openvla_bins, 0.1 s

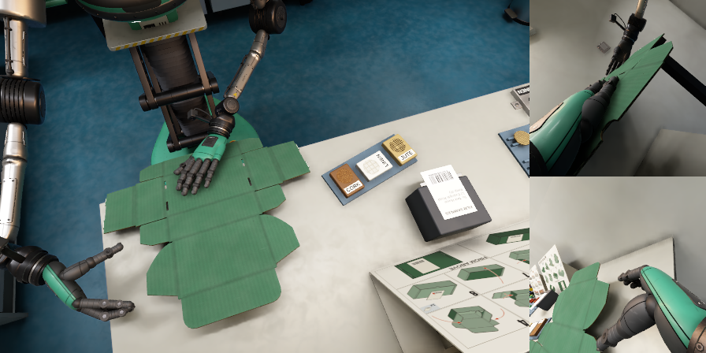R -284 197 608, 91 -19 37, 34 85 -40, 96, tips 15 -12 123, 21 106 124, 4 106 125, -13 107 122, -28 104 102. L -168 21 842, -5 94 35, 35 -31 88, 29, tips 57 -104 74, 26 -143 98, 4 -152 103, -18 -144 99, -40 -122 86. Base. Camera 1565, -2 -40 -92

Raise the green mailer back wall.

135 128 130 129 130 128 255 128 128 128 128 128 128 128 128 128 128 128 128 128 128 128 129 130 128 122 130 128 71 128 128 128 128 128 128 128 127 128 128 128 128 128 128 128 128 128 128
